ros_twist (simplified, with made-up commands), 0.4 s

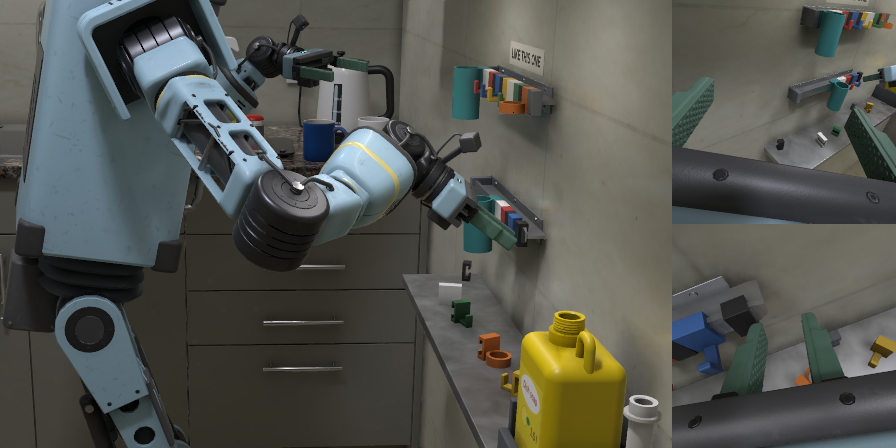R 499 -380 192, 75 -33 -58, -40 -92 0, 30. L 456 264 370, 59 -80 -7, -80 -59 -9, 110. Base. Camera -166 -1626 572, 30 92 -25, 95 -30 2

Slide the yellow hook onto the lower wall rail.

right_twist: {linear: {x: -0.034, y: -0.089, z: -0.114}, angular: {x: -0.01, y: 0.00, z: -0.67}}
right_gripper: {position: 0.034}
left_twist: {linear: {x: 0.000, y: 0.000, z: 0.000}, angular: {x: 0.00, y: 0.00, z: 0.00}}
left_gripper: {position: 0.110}
cmd_vel: {linear: {x: 0.000, y: 0.000}, angular: {z: 0.000}}
